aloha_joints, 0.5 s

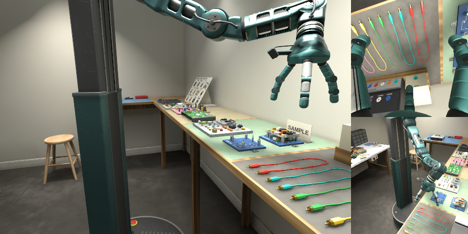R joints 21 54 45 -40 -99 -93, 572 -264 210, 0 0 -100, 42 91 0, 148, tips 0 -84 153, 73 42 153, -73 42 153. Torso joints 811. Base. Camera 279 -835 277, -9 98 -20, 100 9 -2
[0.367, 0.934, 0.786, -0.705, -1.730, -1.616, 1.00, 0.000, -0.084, 0.153, 0.073, 0.042, 0.153, -0.073, 0.042, 0.153, 0.811, 0.000, 0.000, 0.000]

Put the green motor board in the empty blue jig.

[0.372, 0.931, 0.792, -0.703, -1.729, -1.620, 1.00, 0.000, -0.084, 0.153, 0.073, 0.042, 0.153, -0.073, 0.042, 0.153, 0.811, 0.000, 0.000, 0.138]
